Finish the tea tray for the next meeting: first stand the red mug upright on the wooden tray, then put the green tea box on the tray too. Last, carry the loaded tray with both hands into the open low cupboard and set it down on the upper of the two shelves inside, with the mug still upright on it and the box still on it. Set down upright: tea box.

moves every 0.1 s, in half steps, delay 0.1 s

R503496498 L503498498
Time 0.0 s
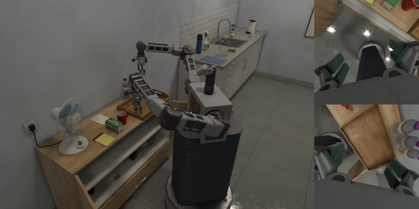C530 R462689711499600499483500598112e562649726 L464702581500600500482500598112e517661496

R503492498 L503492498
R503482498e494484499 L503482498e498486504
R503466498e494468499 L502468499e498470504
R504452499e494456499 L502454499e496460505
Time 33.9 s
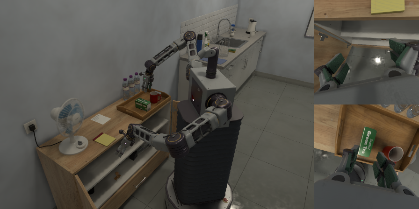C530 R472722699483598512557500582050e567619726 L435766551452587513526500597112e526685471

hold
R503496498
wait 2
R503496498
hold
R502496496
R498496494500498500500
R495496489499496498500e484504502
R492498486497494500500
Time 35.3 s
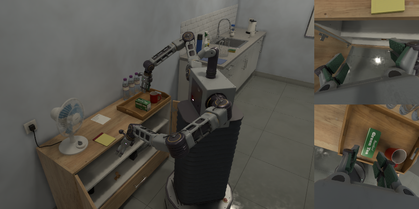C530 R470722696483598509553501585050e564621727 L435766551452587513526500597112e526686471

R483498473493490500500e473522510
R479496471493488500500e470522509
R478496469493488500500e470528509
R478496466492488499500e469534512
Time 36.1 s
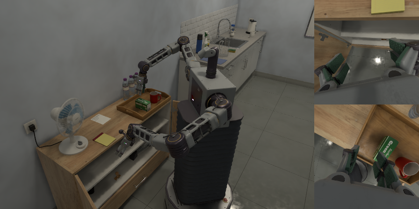C530 R459722683484599494538512592050e554632732 L435766551452587513526500597112e526685471

R475492464484488502500
R474490467484486502500
R476488470482486503500
R479488473482488503500
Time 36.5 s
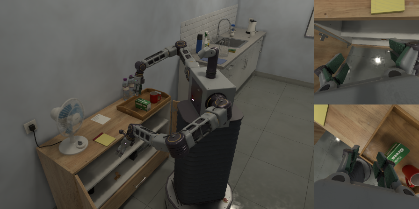C530 R453720676485597481528522593050e549642734 L435766551452587513526500597112e526685471

R478486476481490504500
R479486481478490503500e486562508
R480484489478492503500e494568509
R483486497478494503500e497564507
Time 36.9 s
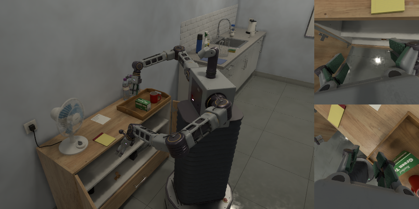C530 R447718671485593467520536591050e546654736 L435766551452587513526500597112e526685471

R485486503476494505500e499558506
R488486511476494507500
R491488519476496507500e508554501
R492488527476498507500e513540501
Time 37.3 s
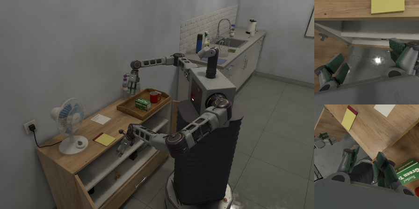C530 R443716672484585450515552584050e547671737 L435766551452587513526500597112e526685471

R494492536477500506500e517540500
R497492544476502507500e520548498
R501496553477504509500e525546497
R505500563477506509500e529544496
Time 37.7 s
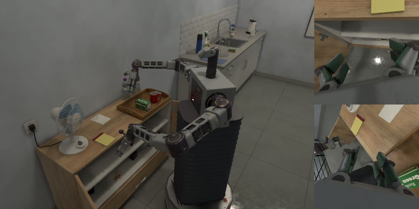C530 R441715681479574436512567574050e551683737 L435766551452587513526500597112e526685471

R511502571479506508500e531544495
R517504576480508509500e535542495
R523510581481510511500e541540493
R530512587481512511500e542538490
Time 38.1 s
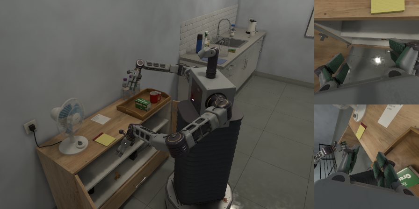C530 R443716696471561427510578561050e559694736 L435766551452587513526500597112e526686471

R535514591483512510500e544536489
R543516592484514512500e546532489
R550518595486516512500e548530488
R558518596488516511500e548526485
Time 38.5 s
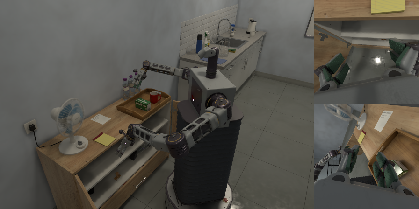C530 R450720717458548423508587549050e570703733 L435766551452587513526500597112e526686471

R564518594490516510500e546522485
R569520591491516511500e547520484
R572518588494518512500e547518484
R577516585495518511500e547514484
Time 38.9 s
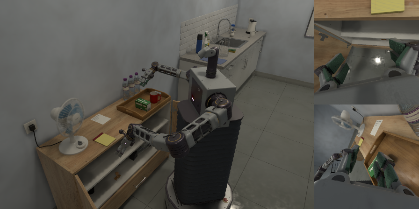C530 R464724738445538426507591542050e582708729 L435766551452587513526500597112e526685471

R581514580495518511500e546510485
R583514576497516510500e543508484
R584512570499516508500e540506484
R582508564499516508500e540504484
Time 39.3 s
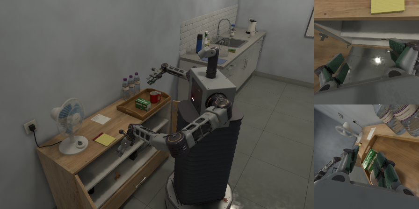C530 R482728756432531433505592538050e593711725 L435766551452587513526500597112e526685471

R582506560500516507500e537502483
R581504553502516506500e536502485
R578502548502514506500e533500484
R573500541502512506500e528498488
